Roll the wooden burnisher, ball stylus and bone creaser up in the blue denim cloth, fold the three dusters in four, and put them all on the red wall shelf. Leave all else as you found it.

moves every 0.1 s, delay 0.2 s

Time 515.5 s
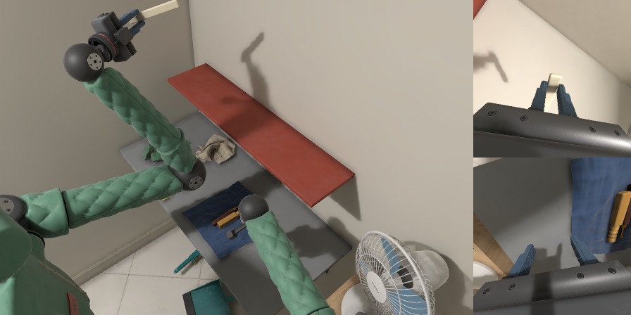C546 R516768412514598511437500578070e543704285 L432610487544492590466406508021e453727453

L538483470496512500500e496488508
L550488465495515500500e507494490
L558495462494517500500e504501494
L553502467495516500500e490505513
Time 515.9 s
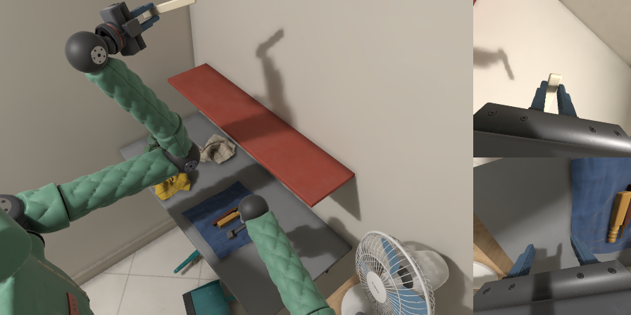C546 R516768412514598511437500578070e543703285 L446602476555497583468407518021e449717462

L539506477496513500500e480508528
L525507486497510500500e474505534
L517506490498507501500e473502534
L517506488499506501500e469498536
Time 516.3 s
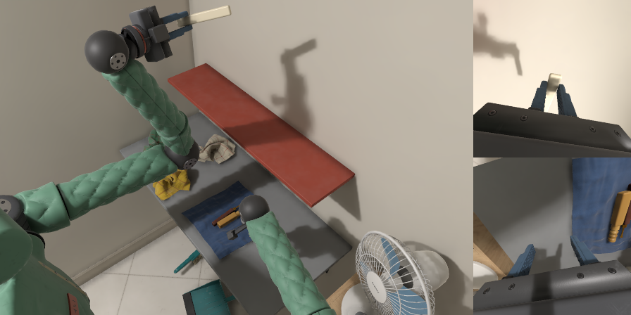C546 R516768412514598511437500578070e543704285 L468602463571503570473409531021e446715465

L522509484498508501500e467500537
L535517475497512501500e466501535
L546528463495517502500e470502528
L551538450494521503500e471503526
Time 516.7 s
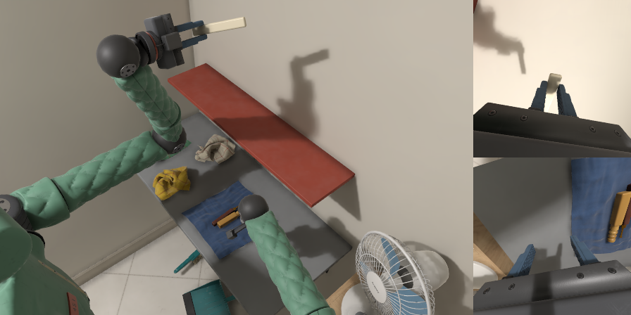C546 R516768412514598511437500578070e543704285 L477605458577506563478409536021e434711480

L550547440493524503500e469501526
L543552437493524504500e467495526
L531552444494521505500e465489527
L521549455495518505500
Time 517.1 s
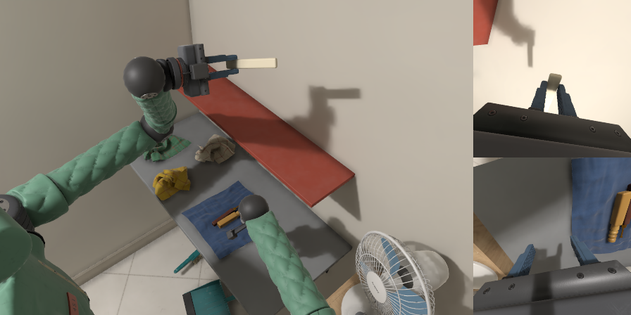C546 R516768412514598511437500578070e543704285 L498620439591512541491412546021e422708491

L514546469495514505500
L511543480495510505500e471494519
L506539491496505504500e434440539
L498535502497503504500e431435535
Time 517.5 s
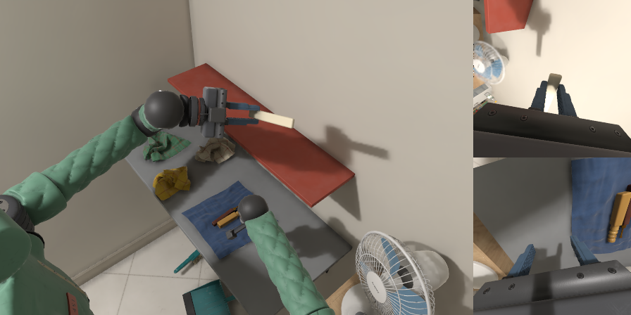C546 R516768412514598511437500578070e543704285 L510641420596521516510416553021e415710496

L496536508496502505500e449461521
L497534512496500505500e461475514
L497532517497498504500e466479510
L495531520498497504500e468483509
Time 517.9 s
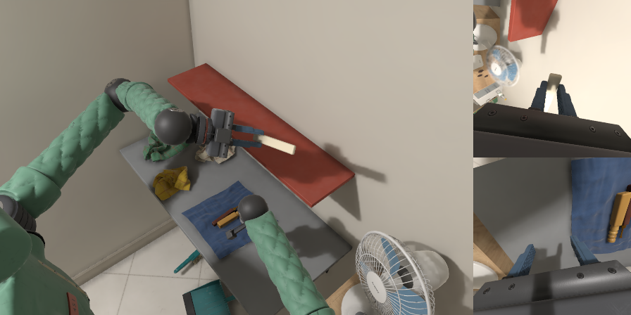C546 R516768411514598511437500578070e543704285 L512658419596527510517420557021e392688508

L493527520498496503500e472486507
L491523520498496503500e474487506
L490521519498496503500e476489505
L491517518498496502500e480490503
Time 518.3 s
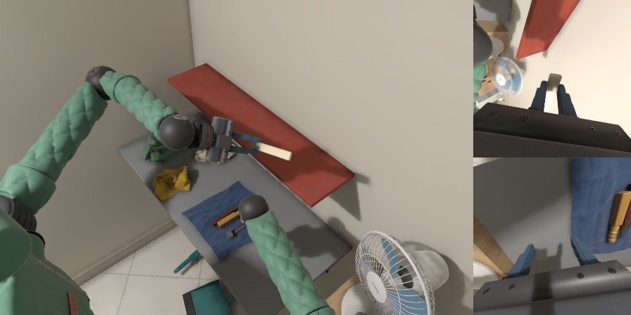C546 R516768412514598511437500578070e543704285 L510671427594533513519423561021e378679511

L492516517498495502500e484494503
L493512514498496501500e487495502
L494509511499497501500e490495501
L495506508500498501500e494498501
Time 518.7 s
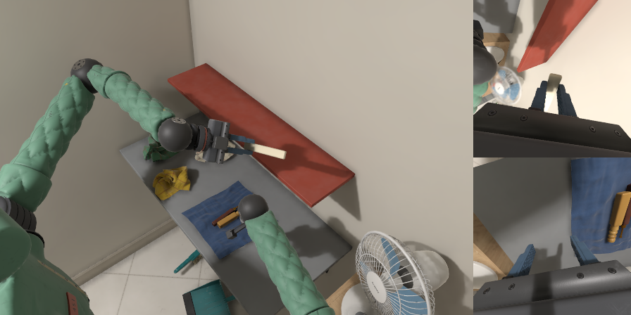C546 R516768412514598511437500578070e543704285 L507680435592536517517425564021e368674513

L496504505500498501500e497500501
L497502503e500502500
Le502503500
hold
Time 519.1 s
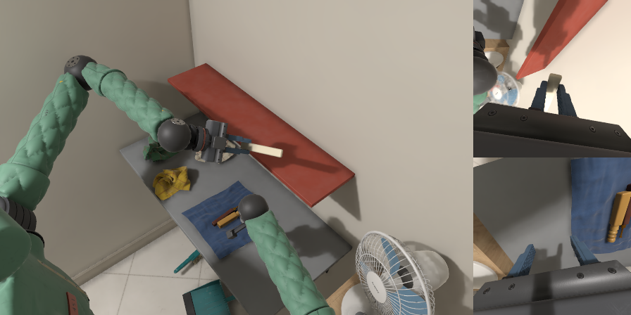C546 R516768412514598511437500578070e543704285 L505683439591537520516426566021e364671513

hold
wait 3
L500498498
L500498497
hold
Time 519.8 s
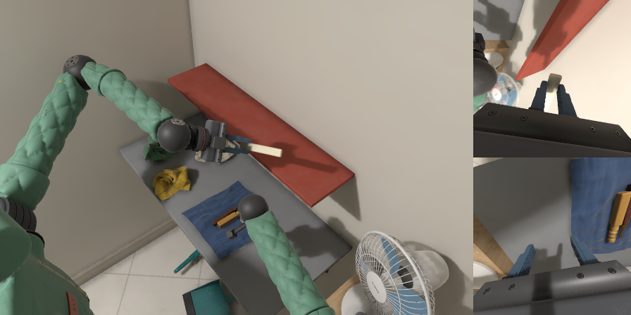C546 R516768412514598511437500578070e543704285 L505684440590537520516426566021e363671513

hold
hold
L497500499499499500500
L495503499498497501500
L489508498496495503500
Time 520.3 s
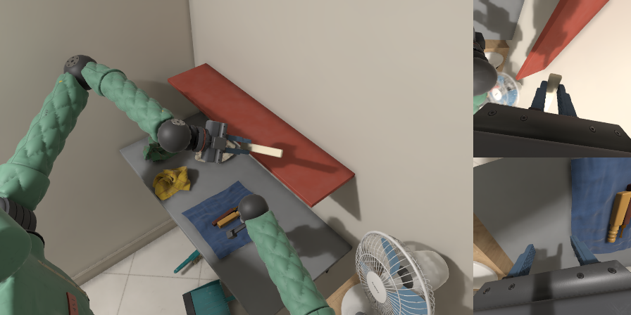C546 R516768412514598511437500578070e543704285 L505684439590538521516426566021e364671513

L484513497494492505500
L480517496493490507500
L478519496492489508500e506500499
L477520496492489508500e505500499
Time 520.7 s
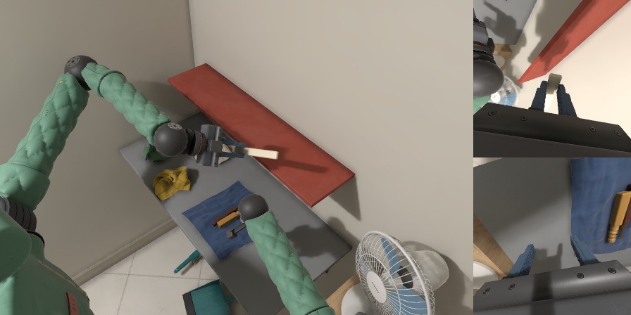C546 R516768412514598511437500578070e543704285 L500688439586544526513432572021e364672513

L477520496492489507500e506502499
L477521496492489507500e507505499
L477521496491488508500e507505500
L478521496492489508500e507504499
